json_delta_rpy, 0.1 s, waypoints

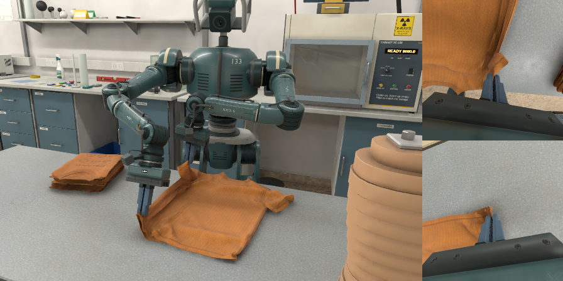R 631 -151 862, 39 -7 -92, -25 -97 -3, 3. L 333 -80 906, -8 -13 -99, -20 -97 15, 3. Base. Camera 1368 119 1302, -95 -11 -29, -12 99 2

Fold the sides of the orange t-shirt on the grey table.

{"right": {"position": {"x": 7.5, "y": 26.7, "z": 0.7}, "rotation": {"roll": -5.0, "pitch": -0.1, "yaw": -1.0}, "grip": 0.00}, "left": {"position": {"x": 19.0, "y": 61.6, "z": 4.1}, "rotation": {"roll": -5.1, "pitch": 1.2, "yaw": -8.9}, "grip": 0.02}, "base": {"forward": -0.5, "left": 0.4, "turn_left": 0.0}}
